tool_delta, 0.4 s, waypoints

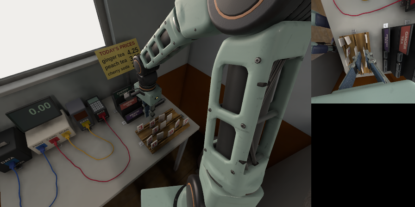R -31 537 410, 0 100 1, -70 -1 71, 16. Base. Head -5 48. Camera 665, 0 74 67, 100 0 0

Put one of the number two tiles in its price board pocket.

R555445531501501497500 B500500500
